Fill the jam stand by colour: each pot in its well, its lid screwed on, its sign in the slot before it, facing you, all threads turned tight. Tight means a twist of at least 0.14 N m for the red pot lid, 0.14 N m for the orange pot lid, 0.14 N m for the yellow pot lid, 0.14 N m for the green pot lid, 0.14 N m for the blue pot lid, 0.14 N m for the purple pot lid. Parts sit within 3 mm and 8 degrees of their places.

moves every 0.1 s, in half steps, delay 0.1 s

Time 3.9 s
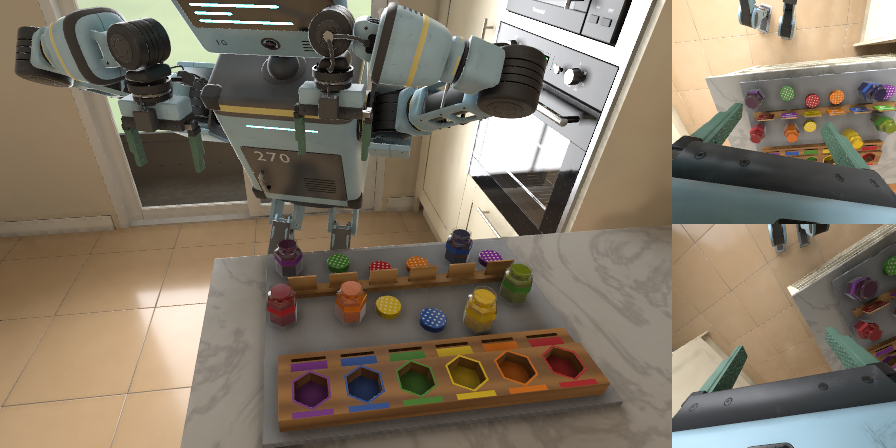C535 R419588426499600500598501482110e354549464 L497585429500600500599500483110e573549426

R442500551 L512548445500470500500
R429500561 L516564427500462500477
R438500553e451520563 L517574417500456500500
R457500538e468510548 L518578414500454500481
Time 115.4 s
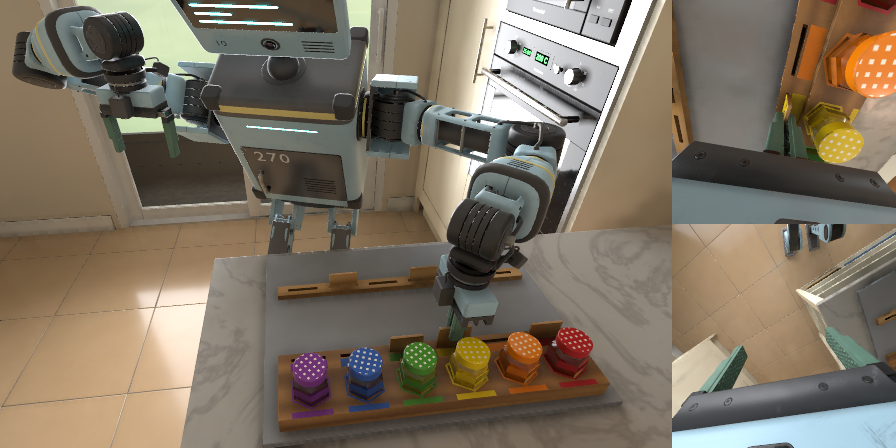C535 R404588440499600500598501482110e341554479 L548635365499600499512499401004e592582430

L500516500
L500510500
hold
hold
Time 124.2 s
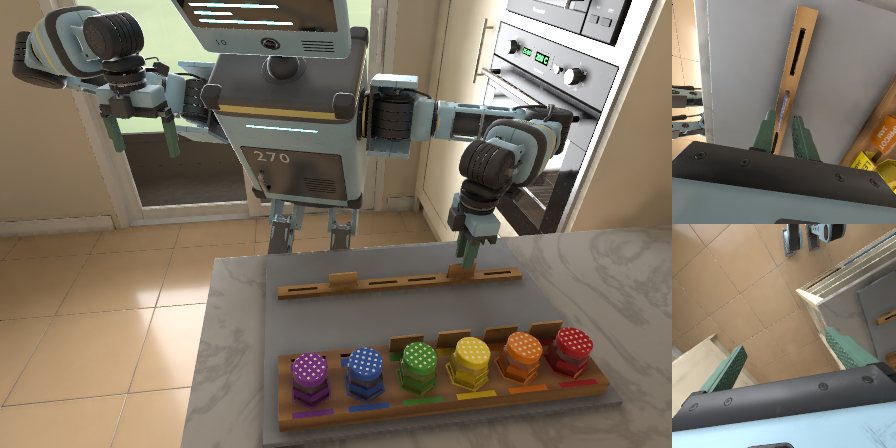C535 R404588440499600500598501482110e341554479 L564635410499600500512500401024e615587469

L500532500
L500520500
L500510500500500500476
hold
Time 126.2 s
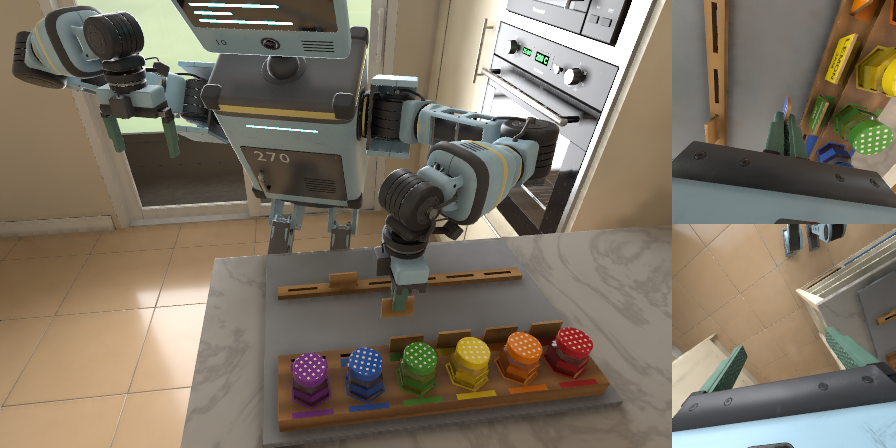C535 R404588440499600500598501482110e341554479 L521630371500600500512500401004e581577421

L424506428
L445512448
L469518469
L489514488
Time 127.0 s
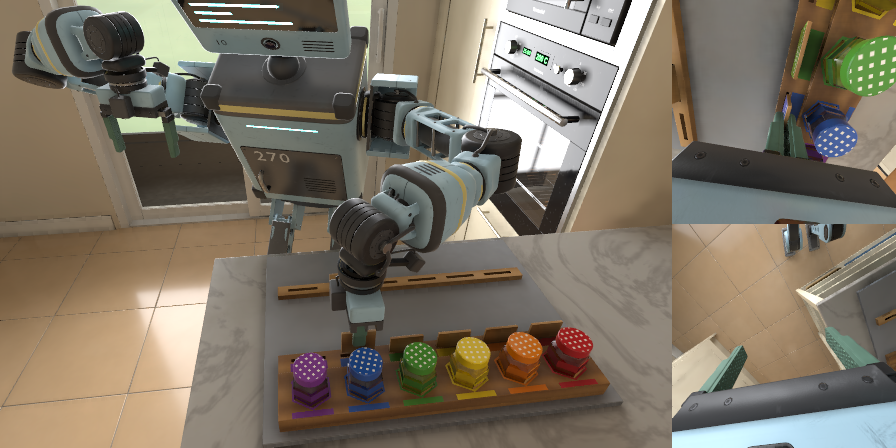C535 R404588440499600500598501482110e341554479 L508632360499600500512500401004e566578413

L499516498
L500516500
L500514500
L500516500
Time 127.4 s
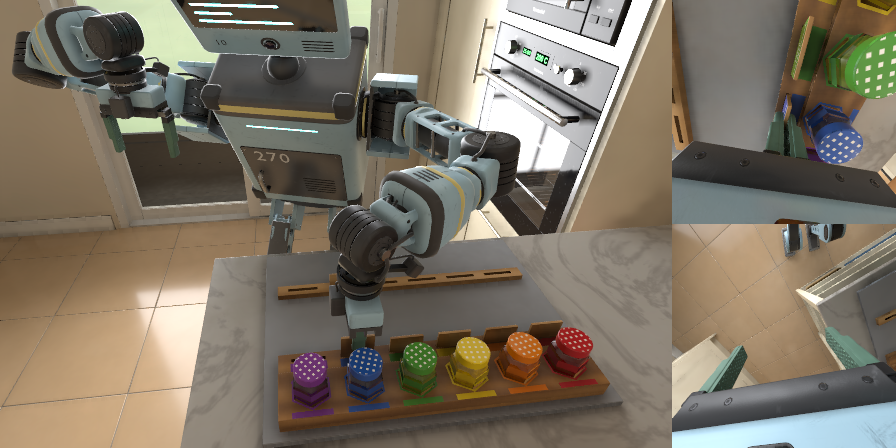C535 R404588440499600500598501482110e341554479 L508636360499600500512500401004e566579412

L500516500
L500510500
hold
hold
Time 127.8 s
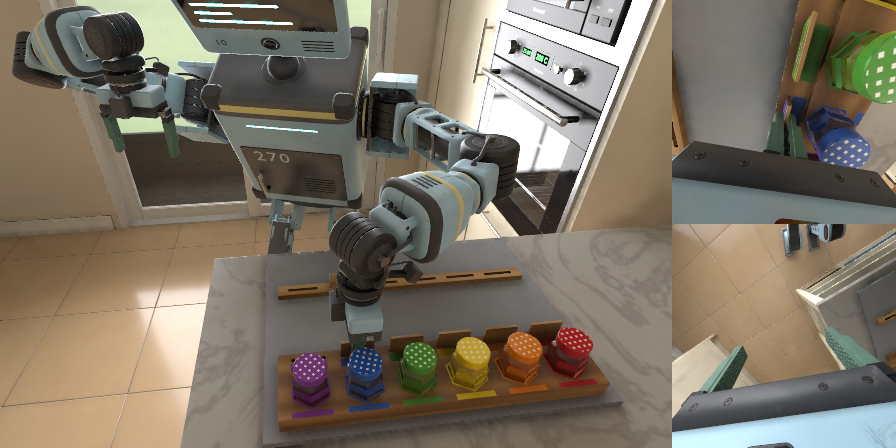C535 R404588440499600500598501482110e341554479 L508638360499600500512500401004e566580412

L500500500500500500514
hold
hold
hold
L500486500
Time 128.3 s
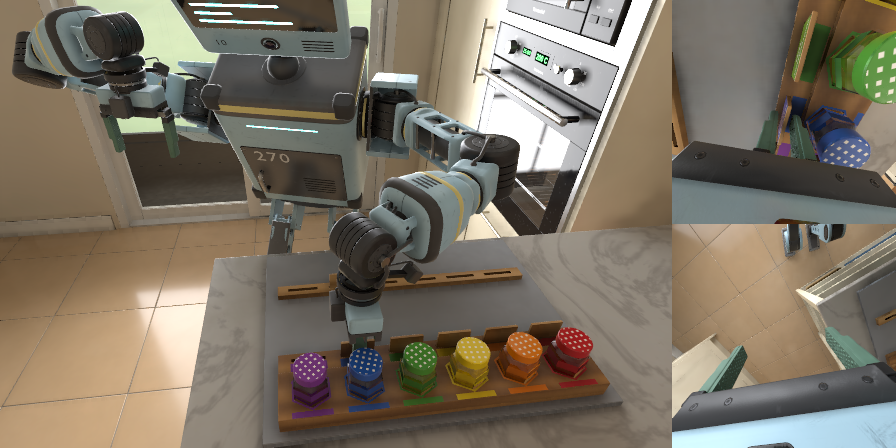C535 R404588440499600500598501482110e341554479 L508638360499600500512500401018e566580412

L500462500
L497446520e511468507
L493440557
L490460591500500500503
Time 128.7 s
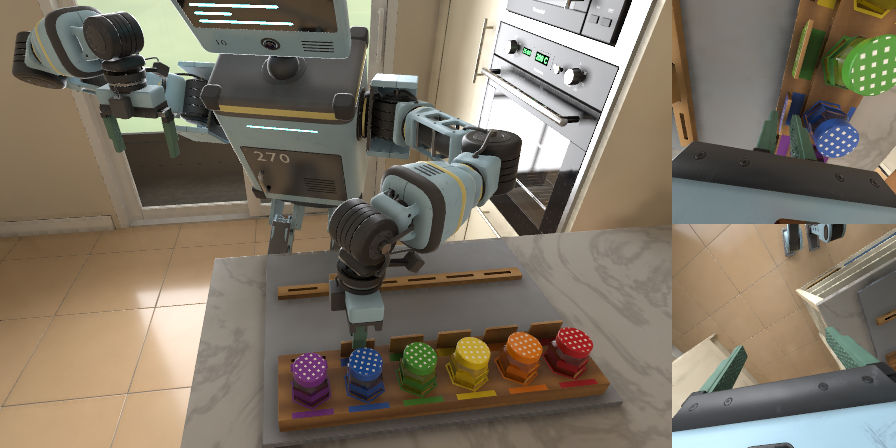C535 R404588440499600500598501482110e341554479 L507629363499600500512500401018e568575414

L485494615
L482520625e541498523
L483526627
L486522609
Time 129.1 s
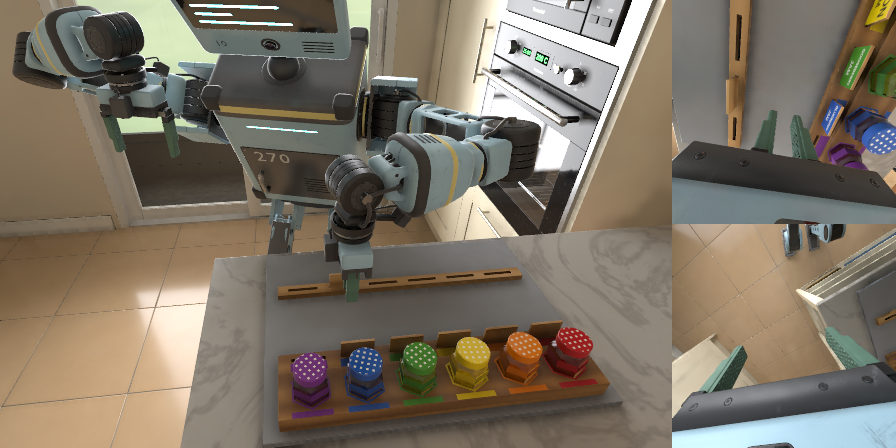C535 R404588440499600500598501482110e341554479 L504628388499600499512499401021e577574419

L490520579
L493514545503500501503
L496508518
hold
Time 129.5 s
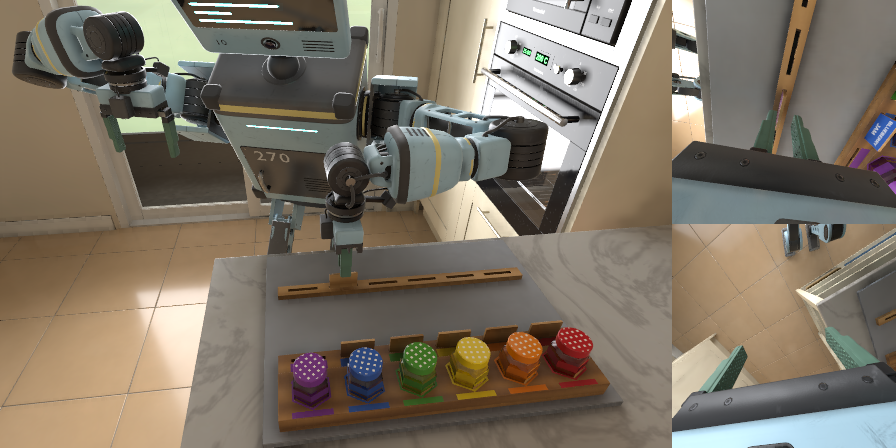C535 R404588440499600500598501482110e341554479 L503632402499600500512500401024e579576420

L498500501500500500500
hold
hold
hold
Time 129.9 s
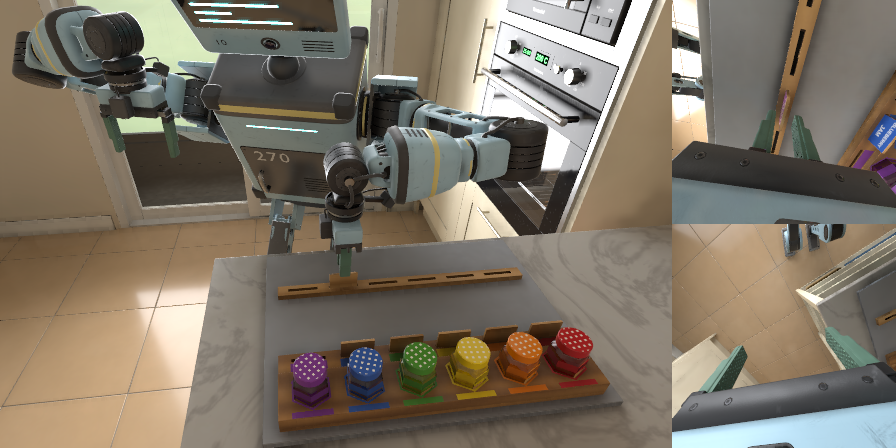C535 R404588440499600500598501482110e341554479 L503632403499600500512500401024e579576420

L500514500
L500528500
L500534500
L500530500
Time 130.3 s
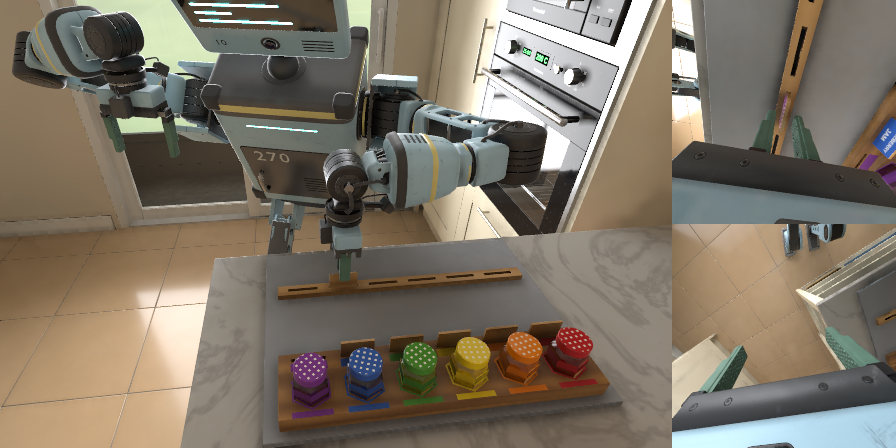C535 R404588440499600500598501482110e341554479 L503637403499600500512500401024e579578419

L500520500
L500510500500500500476
L500504500
hold
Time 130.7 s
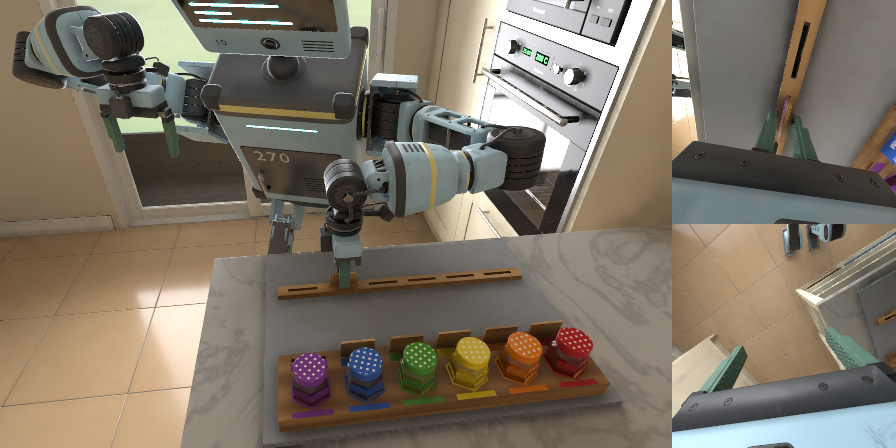C535 R404588440499600500598501482110e341554479 L503640403499600500512500401006e579580419

hold
L500496500
L500480500e501484502
L500460496
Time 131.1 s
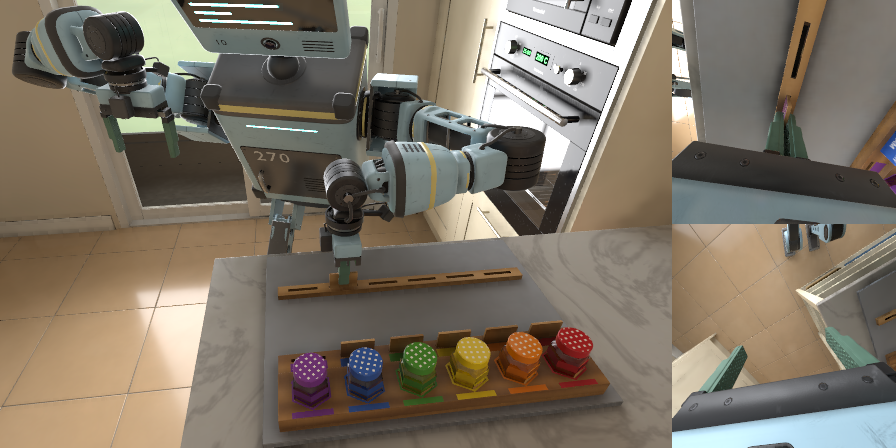C535 R404588440499600500598501482110e341554479 L503638403499600500512500401004e579578419

L491444473
L483442445
L473466416
L467494397e441498469
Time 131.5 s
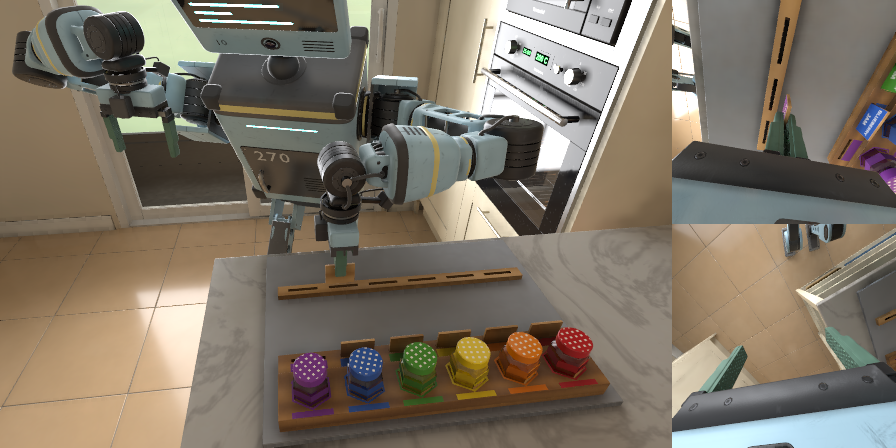C535 R404588441499600500598501482110e341554479 L499627392499600500512500401004e573574417

L464510389e430502466
L466512388e429506469
L467512390e425508474
L469512400
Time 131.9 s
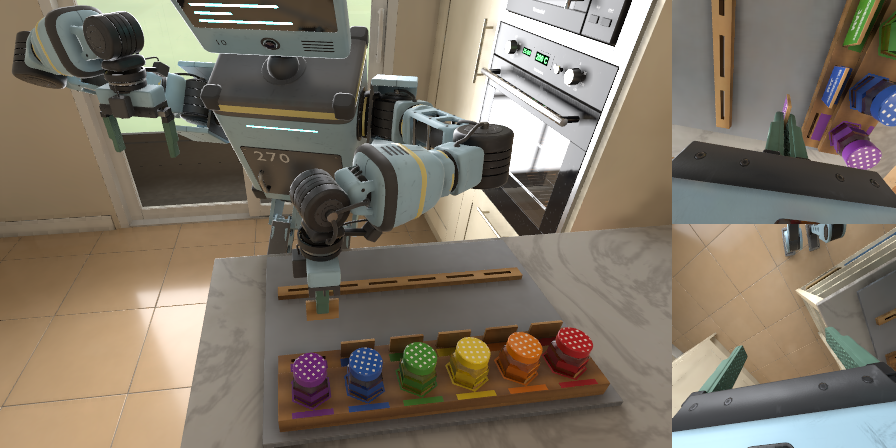C535 R404588440499600500598501482110e341554479 L491629368499600501512501401004e557575410

L477516428
L488518459
L496514481
L499506494
